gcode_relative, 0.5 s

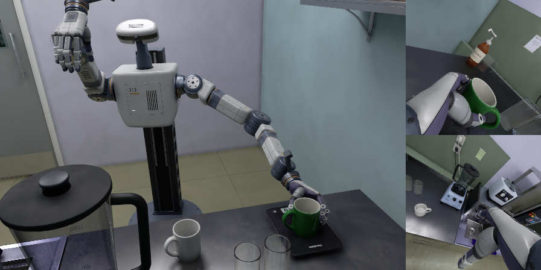R 625 -34 548, 0 0 -100, 100 0 0, 96, tips 15 -12 123, 21 106 124, 4 106 125, -13 107 122, -28 104 102. L 719 603 76, 91 -33 -24, -34 -94 1, 70, tips 14 -5 125, 21 -90 126, 4 -90 125, -12 -91 122, -28 -86 109. Camera 1524 359 733, -90 -7 -42, -5 100 -5

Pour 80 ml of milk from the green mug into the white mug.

T2 G91 G1 X0.1 Y0.1 Z-1.2 A0.0 B0.0 C0.0 S76.9
T2 M100 (thumb) -2.5 46.7 7.9
T2 M100 (index) 0.1 -28.0 1.2
T2 M100 (middle) -0.8 -17.3 1.2
T2 M100 (ring) -0.8 -10.3 0.0
T2 M100 (little) 0.4 -2.4 -0.1
